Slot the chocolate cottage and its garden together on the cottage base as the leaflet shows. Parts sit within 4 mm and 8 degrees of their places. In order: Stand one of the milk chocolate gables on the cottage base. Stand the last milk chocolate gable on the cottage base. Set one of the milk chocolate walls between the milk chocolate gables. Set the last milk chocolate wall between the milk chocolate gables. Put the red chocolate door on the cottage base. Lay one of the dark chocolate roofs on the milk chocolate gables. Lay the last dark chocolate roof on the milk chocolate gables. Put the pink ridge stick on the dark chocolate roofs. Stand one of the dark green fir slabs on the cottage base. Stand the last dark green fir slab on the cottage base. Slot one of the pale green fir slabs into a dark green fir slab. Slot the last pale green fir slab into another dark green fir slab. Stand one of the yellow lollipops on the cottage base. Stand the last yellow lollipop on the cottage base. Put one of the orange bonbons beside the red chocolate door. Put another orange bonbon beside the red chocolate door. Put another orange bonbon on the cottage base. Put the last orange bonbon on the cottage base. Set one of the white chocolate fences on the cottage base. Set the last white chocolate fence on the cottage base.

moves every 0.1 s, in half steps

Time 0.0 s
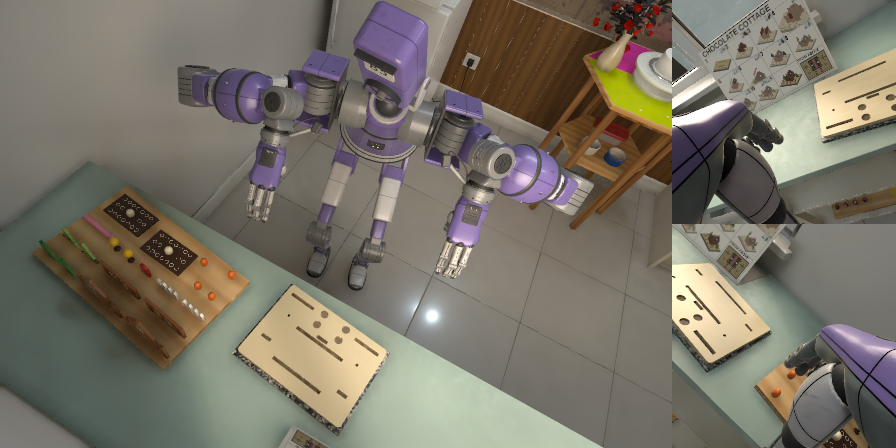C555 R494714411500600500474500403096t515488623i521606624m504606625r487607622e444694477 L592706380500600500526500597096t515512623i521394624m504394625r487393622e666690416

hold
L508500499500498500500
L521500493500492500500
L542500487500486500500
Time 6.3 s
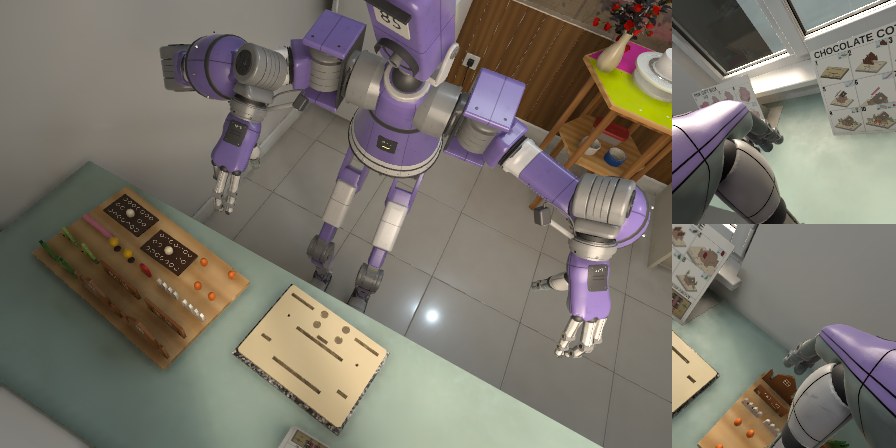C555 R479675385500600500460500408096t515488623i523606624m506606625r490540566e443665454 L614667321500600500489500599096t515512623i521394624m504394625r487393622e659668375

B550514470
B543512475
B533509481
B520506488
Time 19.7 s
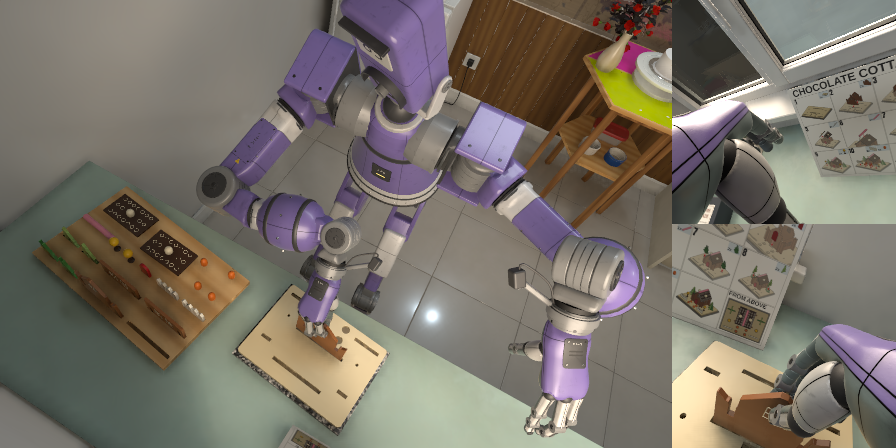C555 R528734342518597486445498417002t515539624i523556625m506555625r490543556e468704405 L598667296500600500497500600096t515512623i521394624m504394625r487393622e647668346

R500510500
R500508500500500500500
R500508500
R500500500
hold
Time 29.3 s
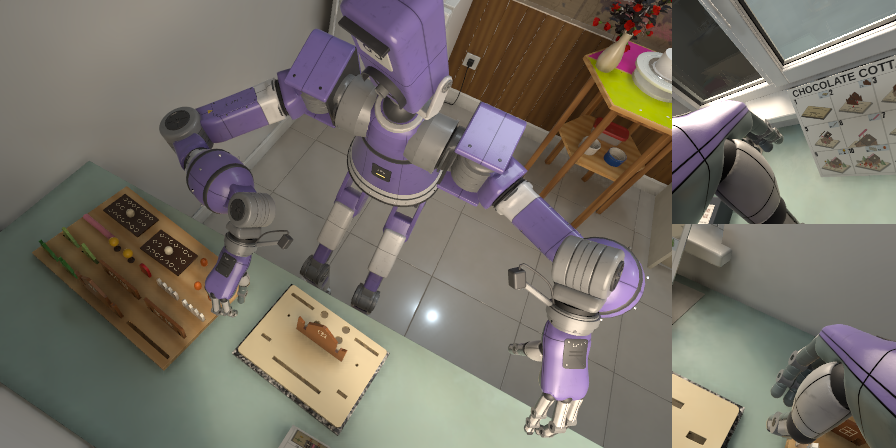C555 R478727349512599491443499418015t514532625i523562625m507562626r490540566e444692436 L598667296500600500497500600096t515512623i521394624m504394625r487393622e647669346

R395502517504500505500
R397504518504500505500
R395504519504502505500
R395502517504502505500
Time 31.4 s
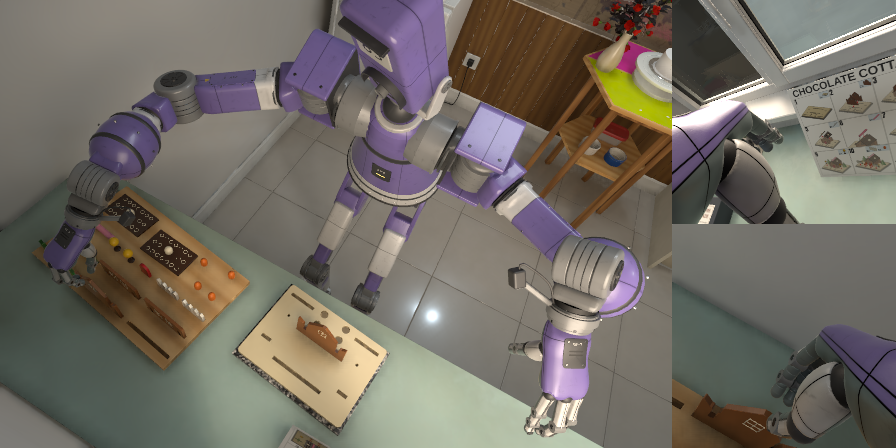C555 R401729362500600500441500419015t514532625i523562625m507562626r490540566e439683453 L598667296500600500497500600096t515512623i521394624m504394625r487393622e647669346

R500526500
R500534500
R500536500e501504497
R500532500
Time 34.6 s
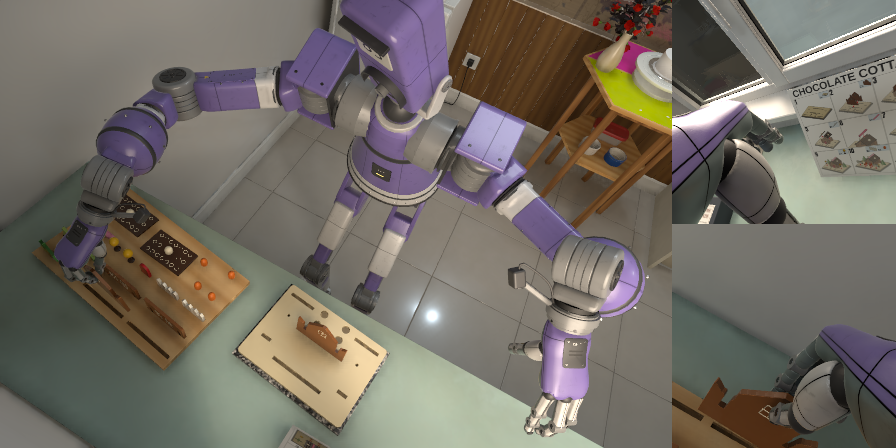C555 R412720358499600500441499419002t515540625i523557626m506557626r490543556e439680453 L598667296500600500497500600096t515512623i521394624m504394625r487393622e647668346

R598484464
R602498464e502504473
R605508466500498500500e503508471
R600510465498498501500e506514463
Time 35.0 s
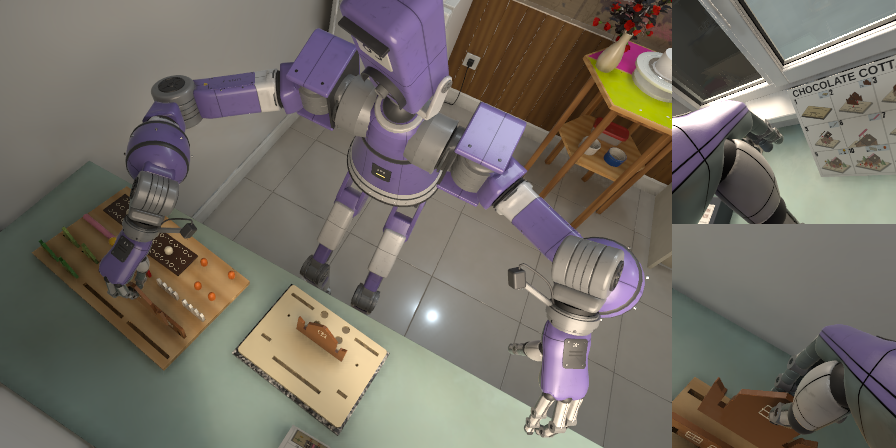C555 R434719351499600499442498418002t515540625i523557626m506557626r490543556e439682447 L598667296500600500497500600096t515512623i521394624m504394625r487393622e647669346

R602512464e510518455
R604512464499498498500e513518447
R600512465
R602510464500496500500
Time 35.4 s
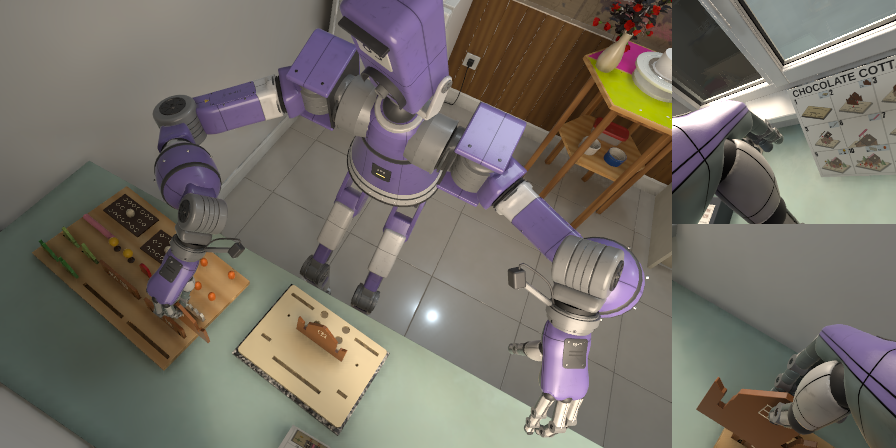C555 R456722343499600498443498418002t515540625i523557626m506557626r490543556e442686436 L598667296500600500497500600096t515512623i521394624m504394625r487393622e647669346

R602510464
R604512464498498501500
R602512464e536516431
R600510465498498501500e540512429
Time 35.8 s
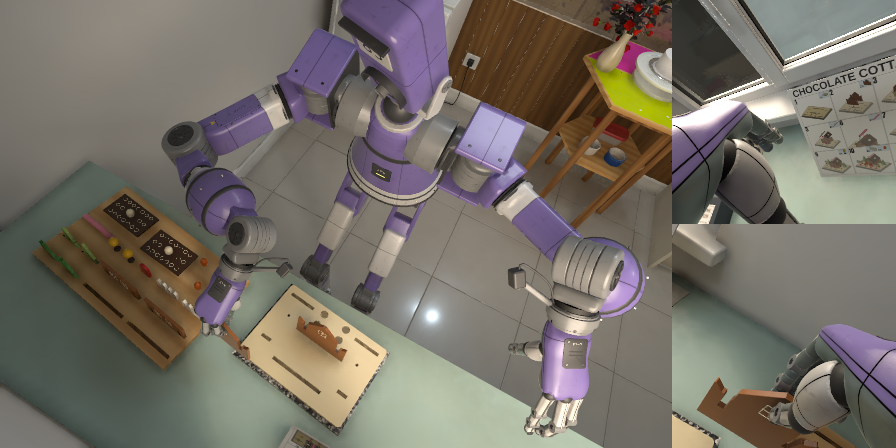C555 R479724336498600497444497417002t515540625i523557626m506557626r490543556e449690421 L598667296500600500497500600096t515512623i521394624m504394625r487393622e647668346

R602510464e548512428
R605512466500498500500e555516428
R600512465498498501500e559514433
R598516466498498501500e563514437
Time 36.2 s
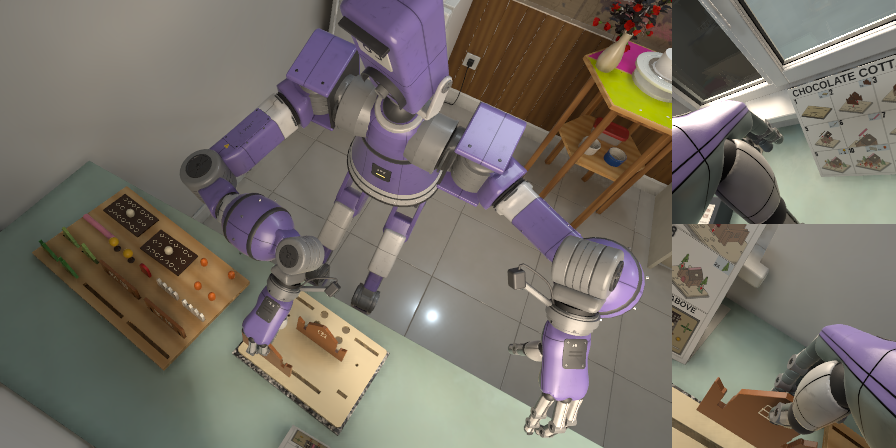C555 R501727328498600497445496416002t515540625i523557626m506557626r490543556e461693406 L598667296500600500497500600096t515512623i521394624m504394625r487393622e647669346

R589516470498498501500e560510447
R576520475t500514495i499492497e556512457
R550524484e538512476
R525522492
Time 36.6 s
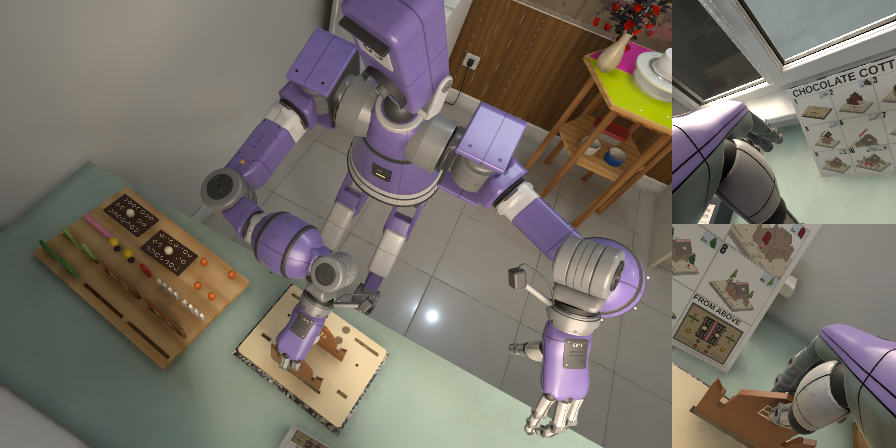C555 R515731324498600496446496416002t515540625i524557626m506557626r490543556e473696396 L598667296500600500497500600096t515512623i521394624m504394625r487393622e647668346

R509514496
hold
hold
hold
R500498500498502501500
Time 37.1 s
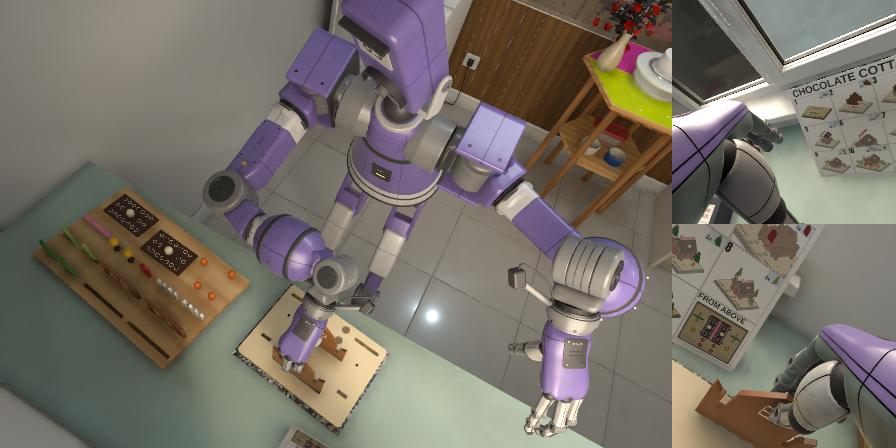C555 R516733323498600496446496416002t515539625i524556625m506557626r490543556e474697396 L598667296500600500497500600096t515512623i521394624m504394625r487393622e647668346

R500500500499504503500
R500500500501504502500
R500500500501504502500
hold
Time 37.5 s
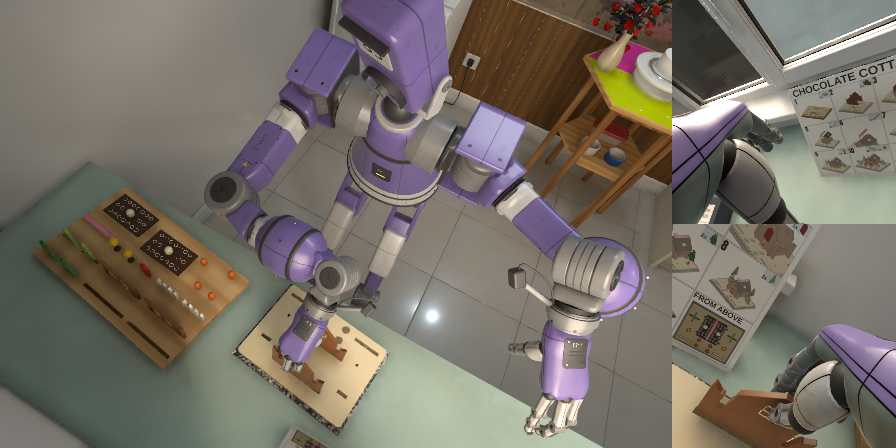C555 R516733323496600496444495418002t515539625i524556625m506557626r490543556e475697395 L598667296500600500497500600096t515512623i521394624m504394625r487393622e647668346

hold
hold
R500500500
R502504499501502502500
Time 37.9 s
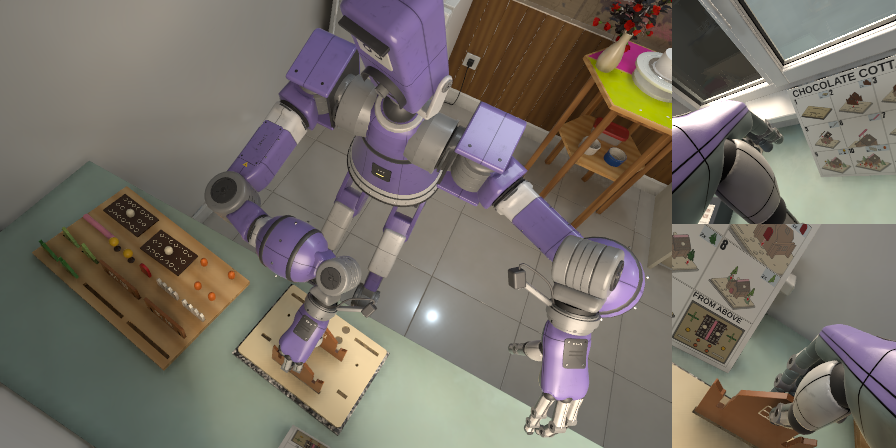C555 R516733323496600496443494418002t515539625i524556625m506557626r490543556e475697395 L598667296500600500497500600096t515512623i521394624m504394625r487393622e647668346

R502508499
R500510500
R497508499
R500508500
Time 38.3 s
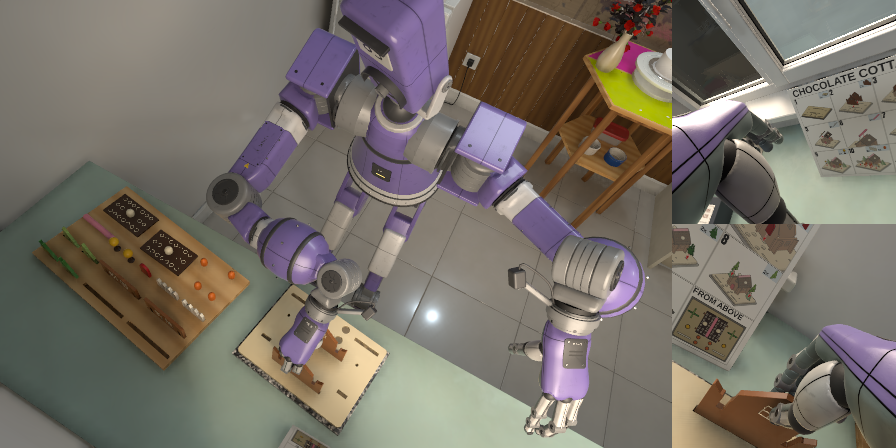C555 R516735323495600496443494418002t515539625i524556625m506557626r490543556e476697395 L598667296500600500497500600096t515512623i521394624m504394625r487393622e647668346

R500508500
R500508500
R500506500
R500500500t502514495
hold
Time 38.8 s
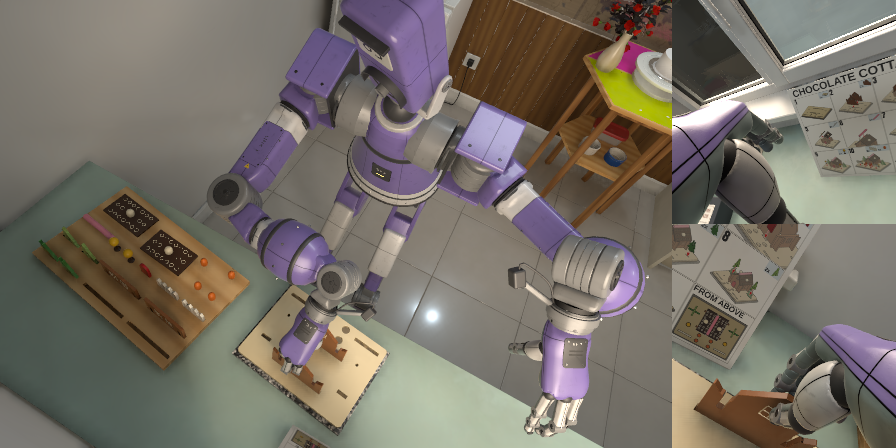C555 R516736323495600496443494418002t515539625i524556625m506557626r490543556e476698396 L598667296500600500497500600096t515512623i521394624m504394625r487393622e647668346

R500500500
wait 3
Rt501512496m500494497
Rt501505499i499497499m500497499
Rt500499500i500501500m500501500
hold
Rt500499500i500502500m500502500
Rt500498500i500502500m500502500
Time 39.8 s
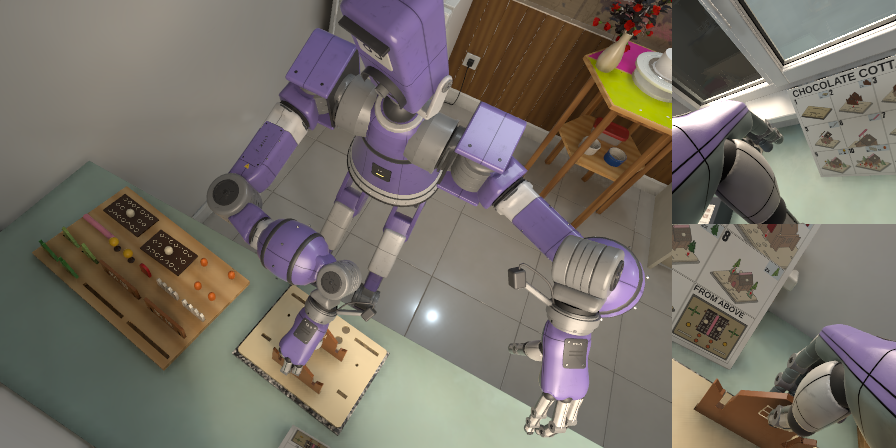C555 R516736323495600496443494418006t515537625i524558626m506559626r490543556e476698396 L598667296500600500497500600096t515512623i521394624m504394625r487393622e647668346

Rt500495500i500504500m500504500
Rr500498505
Ri500501500m500501500r500499505
Rt500499499r500499505
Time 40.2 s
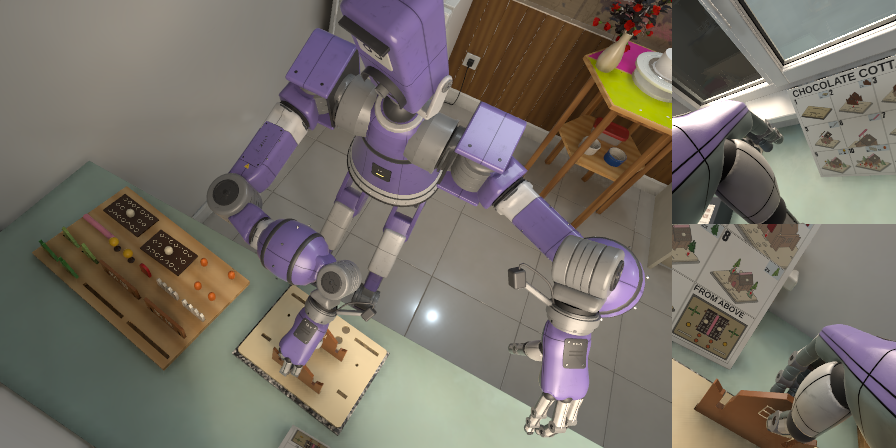C555 R516736323495600496443494418014t514533625i524561626m506562626r490541560e476698396 L598667296500600500497500600096t515512623i521394624m504394625r487393622e647668346

Rr500499505
R500494500r500499505
R500486500
R500476500
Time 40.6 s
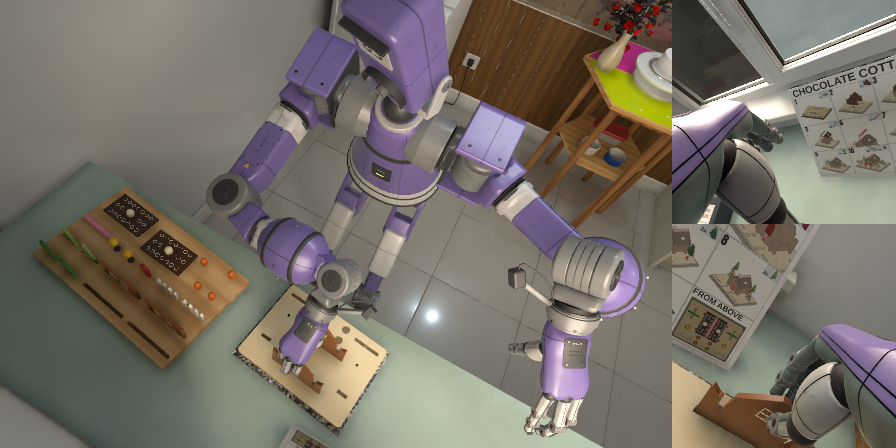C555 R516734323495600496443494418014t515532624i524561626m506561626r490540566e476698395 L598667296500600500497500600096t515512623i521394624m504394625r487393622e647668346

R500470500
R500472500
R500480500
R500488500
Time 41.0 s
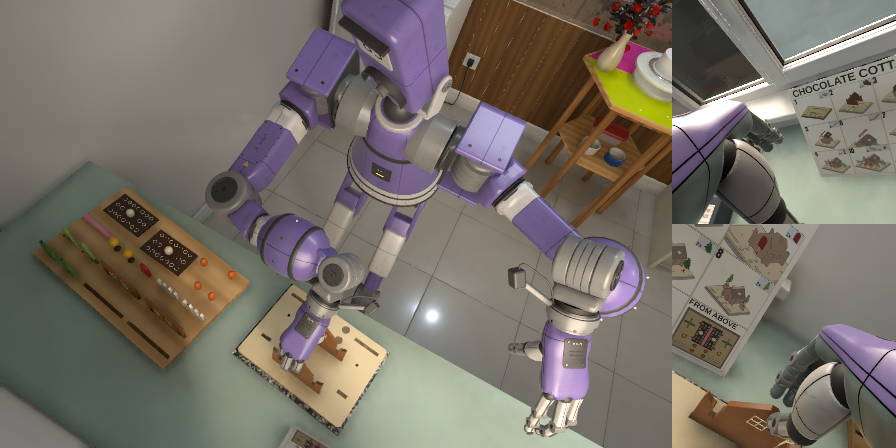C555 R516729323495600496443494418014t515532624i524561626m506561626r490540566e476695394 L598667296500600500497500600096t515512623i521394624m504394625r487393622e647668346

hold
hold
hold
R489496505
R474490511
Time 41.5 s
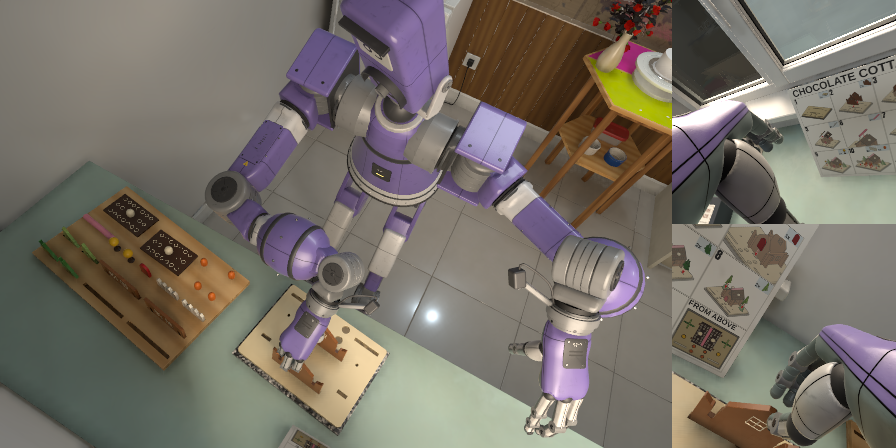C555 R515728323495600496443494418014t515532624i524561626m506561626r490540566e475695395 L598667296500600500497500600096t515512623i521394624m504394625r487393622e647668346

R451496518503500501500
R428504525503502503500e449494538
R412514532505502502500e440496553
R404520535505500502500e437498563
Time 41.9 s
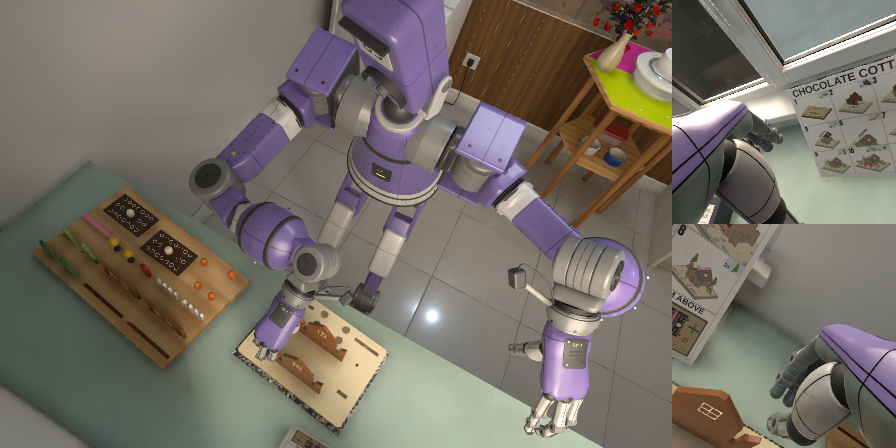C555 R503728327494600498442495419014t515532624i524561626m506561626r490540566e465694403 L598667296500600500497500600096t515512623i521394624m504394625r487393622e647668346

R402522536505500502500
R400524537505502502500
R402522536505502502500
R402524536e457492569
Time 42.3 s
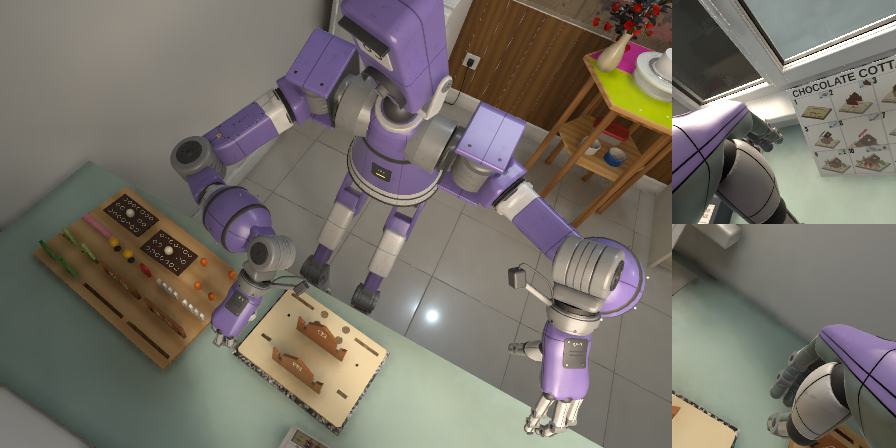C555 R479734336492600502442497419014t515532624i524561626m506561626r490540566e453694417 L598667296500600500497500600096t515512623i521394624m504394625r487393622e647668346

R400524537503500503500e461488568
R401524538505500502500e466488566
R405524537505502502500e473490561
R404524535503502503500e478490557
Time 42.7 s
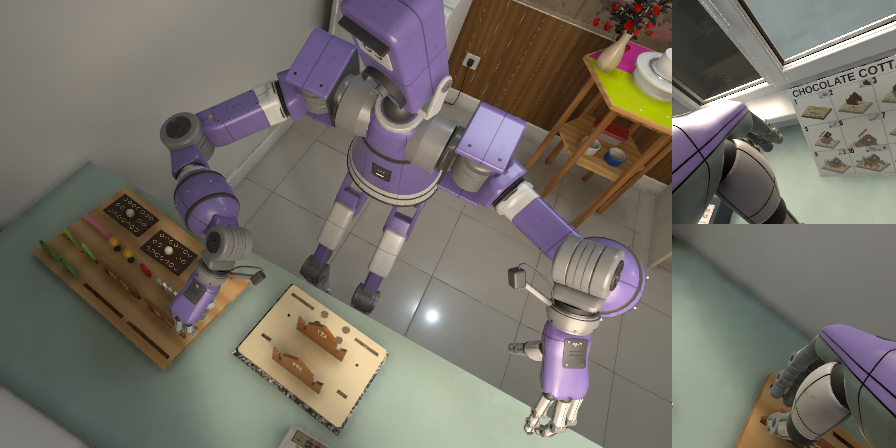C555 R458739344490599505441499419014t515532624i524561626m506561626r490540566e446692431 L598667296500600500497500600096t515512623i521394624m504394625r487393622e647668346

R412522532503500503500e484490550
R424518527503500503500e488490539
R444514521
R467510514
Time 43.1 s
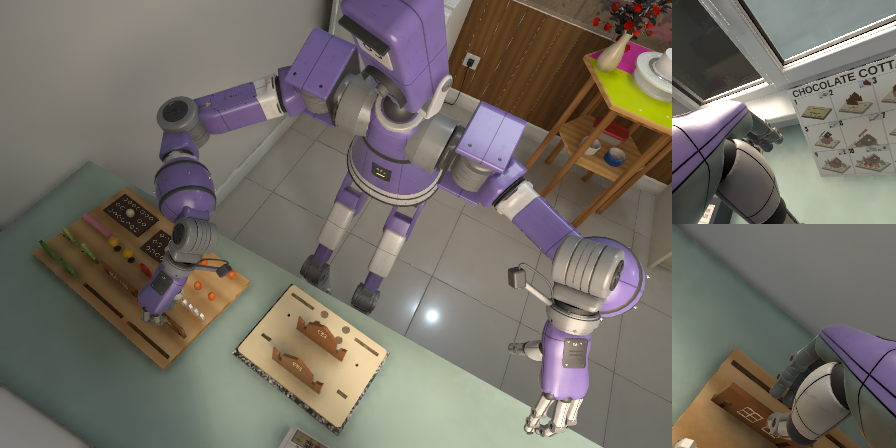C555 R441743350489599508441500419014t515532624i524561626m506561626r490540566e443690440 L598667296500600500497500600096t515512623i521394624m504394625r487393622e647668346

R483502505
hold
hold
R500500500
R500502500
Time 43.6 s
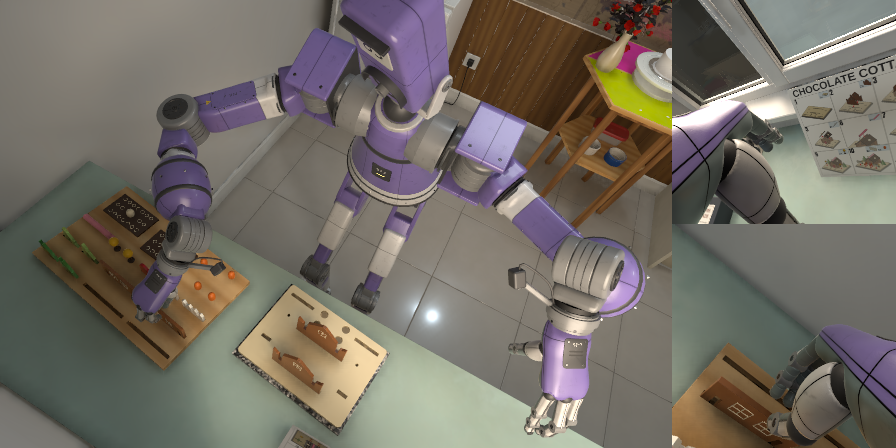C555 R439744351489599508441500419014t515532624i524561626m506561626r490540566e443690441 L598667296500600500497500600096t515512623i521394624m504394625r487393622e647668346

R500508500502500499500
R500516500
R500524500
R502528499
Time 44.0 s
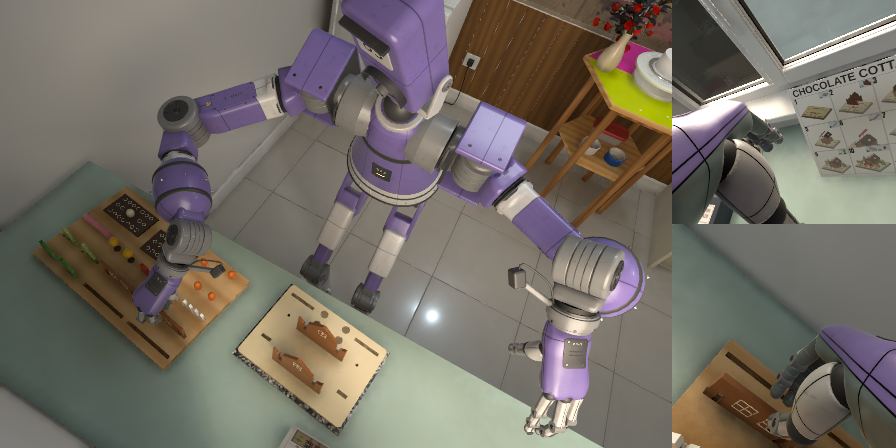C555 R439747351489599508441500419014t515532624i524561626m506561626r490540566e443691441 L598667296500600500497500600096t515512623i521394624m504394625r487393622e647668346

R502526499
R500518500
R498508501501502502500
R500504500
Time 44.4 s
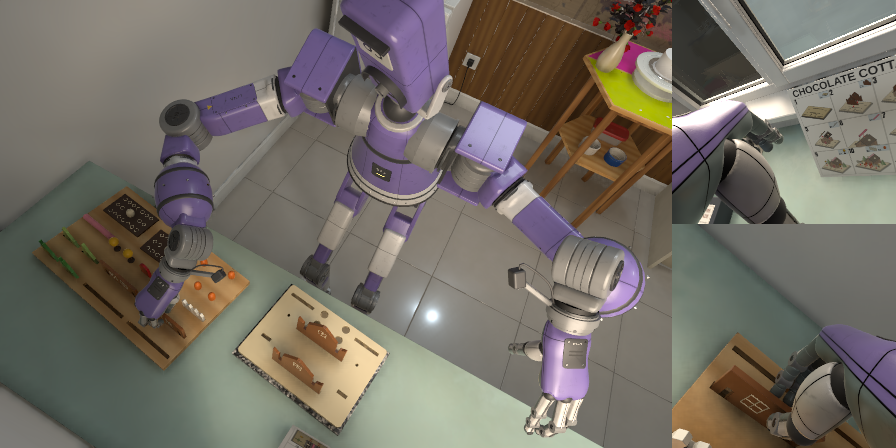C555 R439751351489599509441500419014t515532624i524561626m506561626r490540566e444693440 L598667296500600500497500600096t515512623i521394624m504394625r487393622e647668346

R500502500500500500500
Rt500502500i500497500m500496499
Rt500505500i500495500m500494499
Ri500494500m500494500
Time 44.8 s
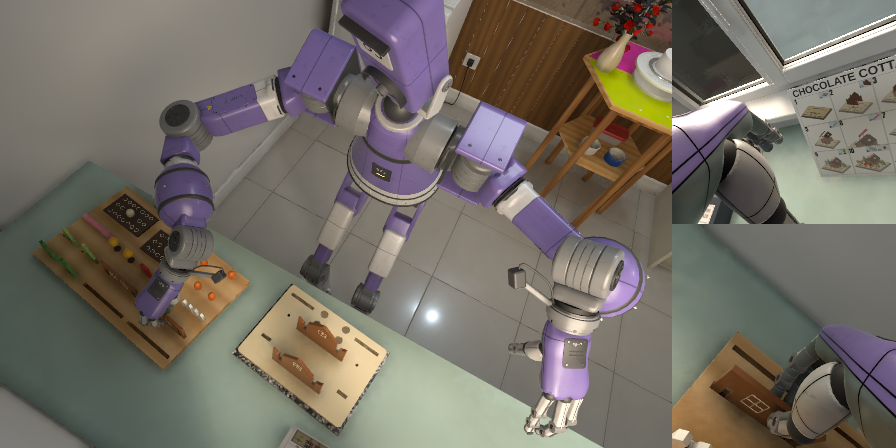C555 R439751351489599509441500419008t515534624i524558626m506558625r490540566e444693440 L598667296500600500497500600096t515512623i521394624m504394625r487393622e647668346

Rt500504500i500494500m500495500
Rt501500500i500494500m499500500
Rt501505499i499498499m500498499
Rt501511497i499497498m500497498r500500498
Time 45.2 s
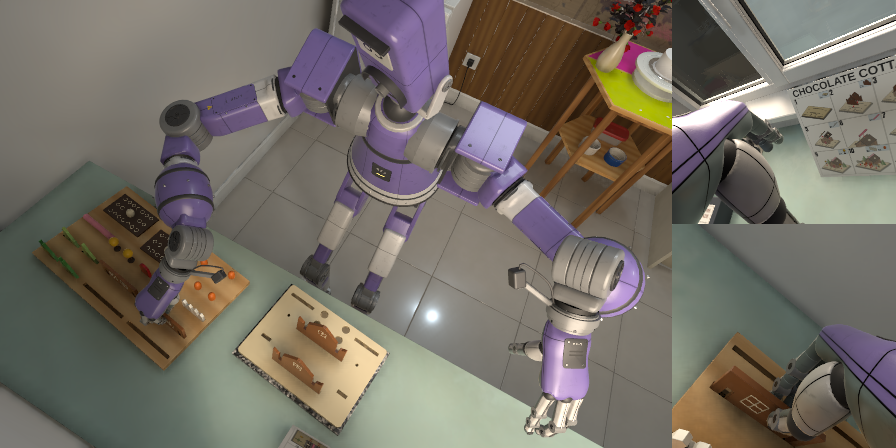C555 R439751351489599509441500419005t515535625i524554626m506555625r490540566e444693440 L598667296500600500497500600096t515512623i521394624m504394625r487393622e647668346

Rt501515495i498495497m500494497r500500497
R500498500r500500497
R500488500i499492497m499493497r500500497
R500478500i499492497r500500497
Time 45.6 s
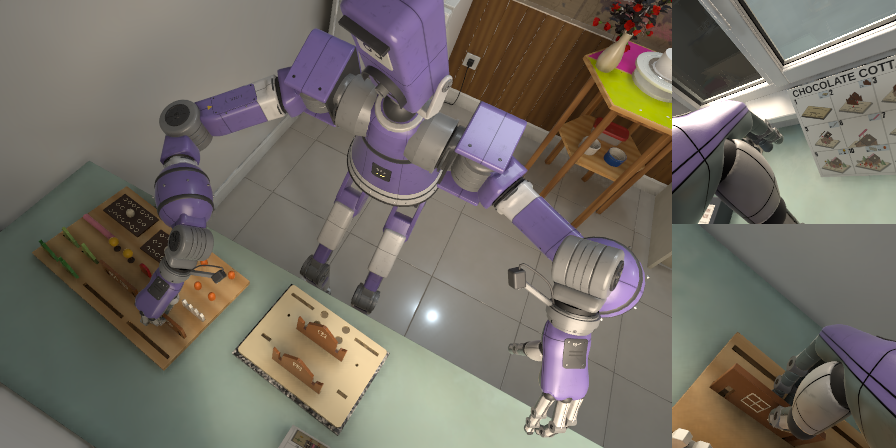C555 R439750351489599509441500419002t515538624i524555626m506555625r490541562e444693440 L598667296500600500497500600096t515512623i521394624m504394625r487393622e647668346

R500474500r500500497
R500474500
R500484500t502513496r500501497
hold
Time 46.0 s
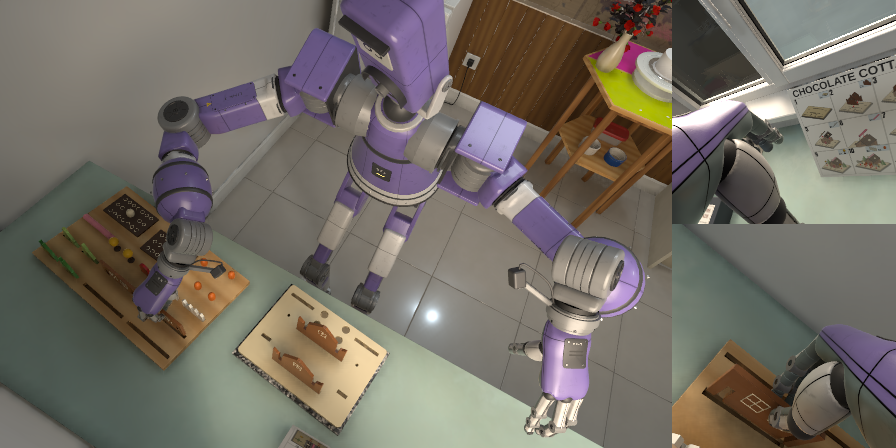C555 R439745351489599509441500419002t515537624i524554625m506555625r490541559e443691441 L598667296500600500497500600096t515512623i521394624m504394625r487393622e647668346

hold
R509490496500496500500r500501498
R519478494500490500500
R537470489500482500500
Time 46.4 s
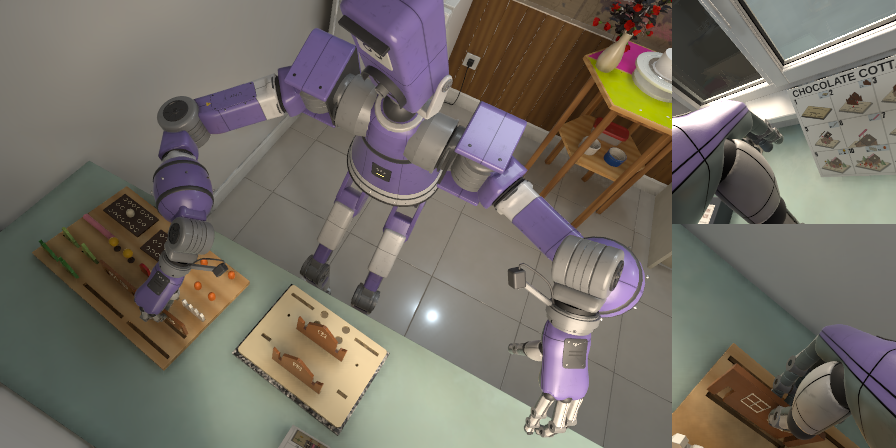C555 R441743350488599508444500417002t515537624i524554626m506555625r490542556e443690441 L598667296500600500497500600096t515512623i521394624m504394625r487393622e647668346

R552468485500474500500
R564468482500468500500e497486488
R570472482500466500500e498486484
R572472481500464500500
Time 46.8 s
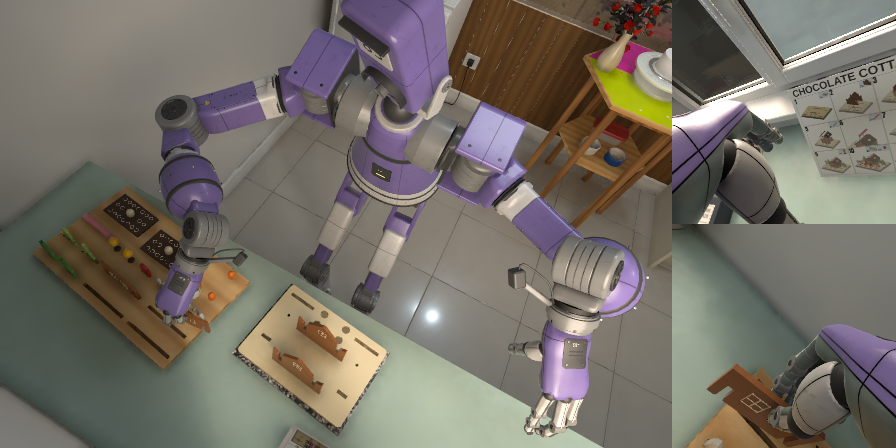C555 R454737347486599505463500407002t515537624i524554626m506555625r490542556e443688438 L598667296500600500497500600096t515512623i521394624m504394625r487393622e647668346

R572472481500464500500
R571472479500464500500
R573474478500464500500
R574474480500464500500
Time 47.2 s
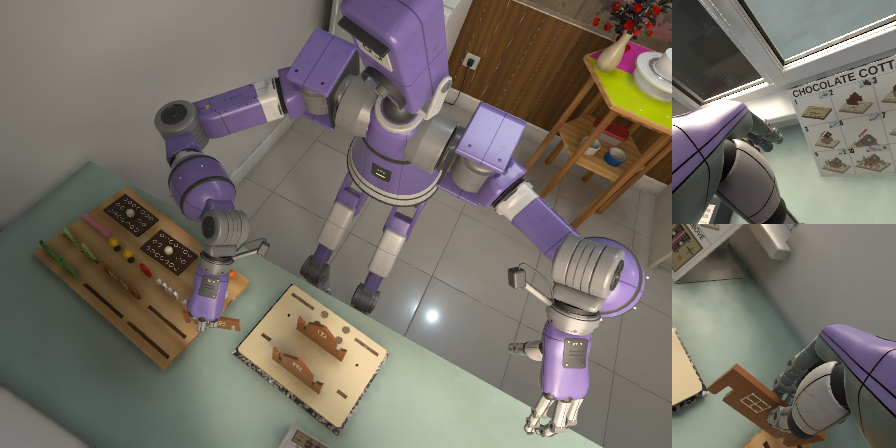C555 R470731342485599501490500400002t515537624i524554626m506555625r490542556e444687433 L598667296500600500497500600096t515512623i521394624m504394625r487393622e647669346

R574474480500464500500
R574474480500462500500e510488466
R572474481500464500500e510486466
R570474480499464498500e513490464
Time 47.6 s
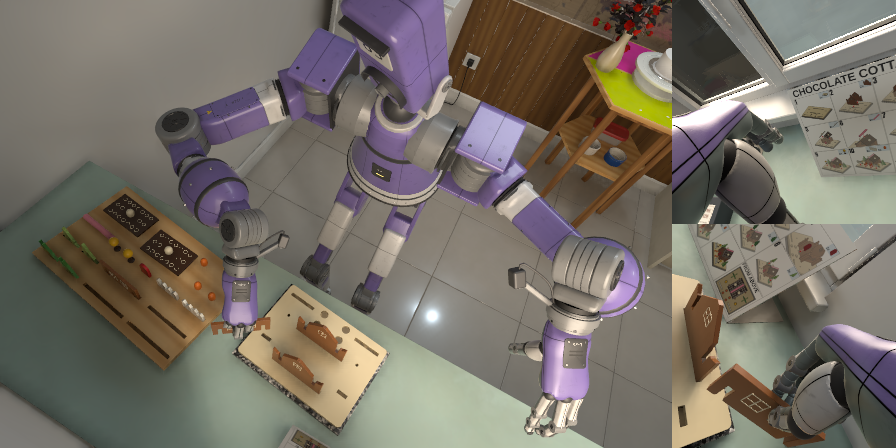C555 R486725338484599497518499402002t515537624i524554626m506555625r490542556e446685425 L598667296500600500497500600096t515512623i521394624m504394625r487393622e647668346

R571476479499464498500e514492462
R571474479497464499500
R572474481500464500500
R574472480500464500500
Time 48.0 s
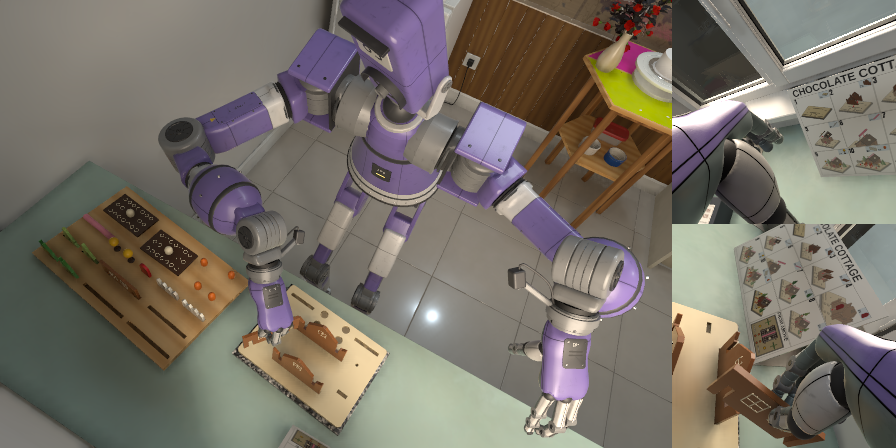C555 R502719334486599492544499410002t515537624i524554626m506555625r490542556e450683416 L598667296500600500497500600096t515512623i521394624m504394625r487393622e647668346

R574474480500464500500
R572478481497464499500
R572486481497462499500
R571500479500462500500
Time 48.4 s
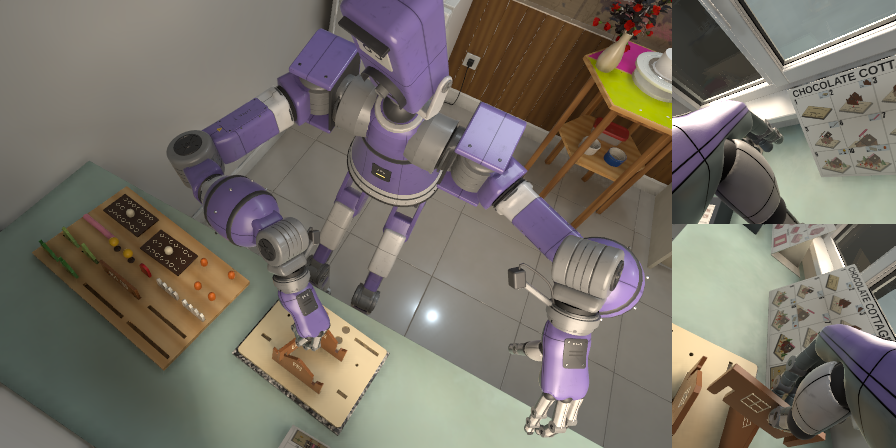C555 R516715330488599488564498423002t515537624i524554626m506555625r490542556e457682406 L598667296500600500497500600096t515512623i521394624m504394625r487393622e647668346

R568516481500466500500e536502461
R555538486499474498500
R537556491499482498500
R519552494500490500500
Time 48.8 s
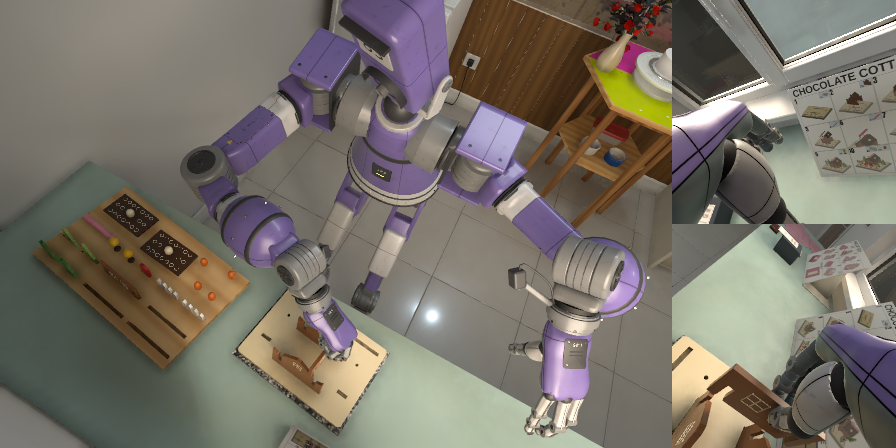C555 R530721326492599486580498440002t515537624i524554626m506555625r490542556e464685399 L598667296500600500497500600096t515512623i521394624m504394625r487393622e647668346

R506534498498496501500
R500518500
hold
hold
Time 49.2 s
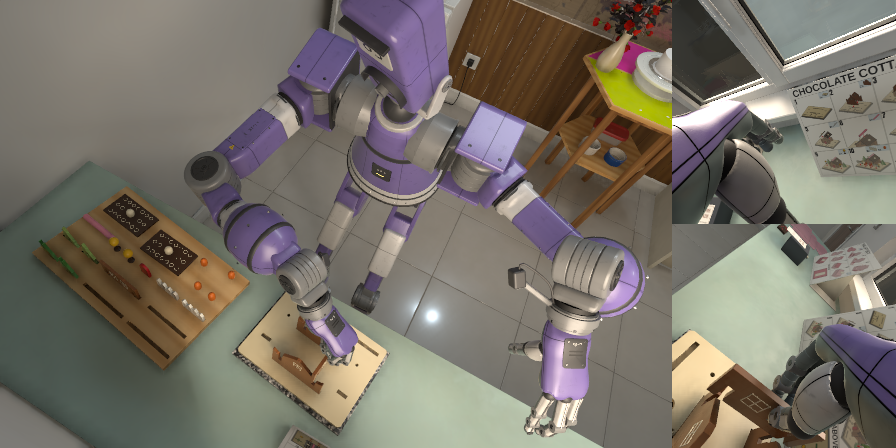C555 R531727326492599485582498443002t515537624i524554626m506555625r490542556e465688400 L598667296500600500497500600096t515512623i521394624m504394625r487393622e647668346

hold
R501500497
R504500494
hold
hold
